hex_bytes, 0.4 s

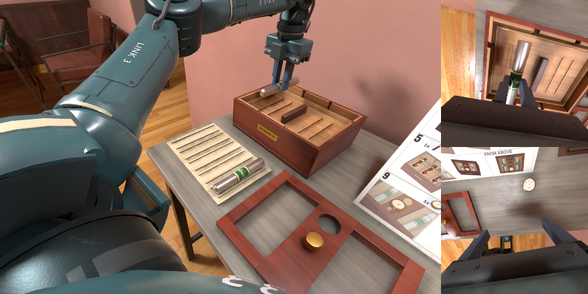R 389 168 -91, 1 100 1, 71 0 -71, 110. L 170 257 555, 0 100 -1, 60 -1 -80, 22. Base. Head 45 42. Camera 401, 0 67 74, 100 0 0

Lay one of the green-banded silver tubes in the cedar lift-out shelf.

80080080080080080000080680384880F809803D1C800800800800800
